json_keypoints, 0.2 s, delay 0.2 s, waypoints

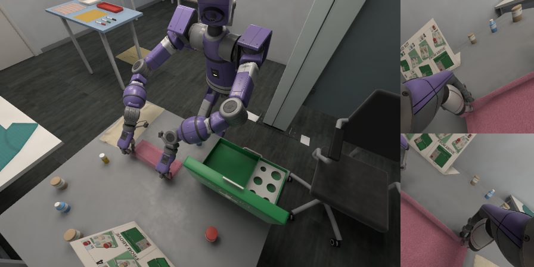R 621 -159 788, -1 0 -100, 99 11 -1, 0, tips 15 35 125, 25 50 125, 5 51 125, -10 44 56. L 608 75 788, 0 0 -100, -99 -14 0, 0, tips 14 -37 125, 24 -52 126, 6 -54 126, -10 -44 55. Base. Camera 846 453 1648, -51 -35 -79, -58 82 1
{"right": {"points": [622.1, -159.1, 907.8, 611.3, -160.3, 787.9, 631.1, -158.0, 787.7], "thumb": [14.7, 35.4, 124.7], "index": [25.2, 49.8, 125.4], "middle": [5.3, 50.8, 124.6], "ring": [-10.3, 43.6, 55.6]}, "left": {"points": [608.2, 74.9, 907.9, 597.8, 74.0, 787.9, 618.0, 76.8, 787.9], "thumb": [13.9, -37.3, 125.4], "index": [23.8, -51.6, 125.7], "middle": [6.4, -53.8, 125.7], "ring": [-10.0, -43.7, 55.2]}, "base": [0.0, 0.0, 0.000]}

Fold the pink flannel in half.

{"right": {"points": [639.1, -159.0, 889.8, 629.3, -159.9, 769.8, 649.1, -157.5, 769.8], "thumb": [16.9, 55.4, 117.2], "index": [21.4, 40.3, 121.4], "middle": [5.7, 43.8, 120.4], "ring": [-10.3, 43.7, 55.6]}, "left": {"points": [624.9, 76.3, 889.9, 615.6, 75.2, 769.8, 635.3, 78.2, 769.9], "thumb": [16.8, -59.5, 116.4], "index": [21.1, -41.6, 121.6], "middle": [5.9, -44.8, 121.3], "ring": [-10.0, -43.1, 55.5]}, "base": [0.2, 0.3, 0.000]}
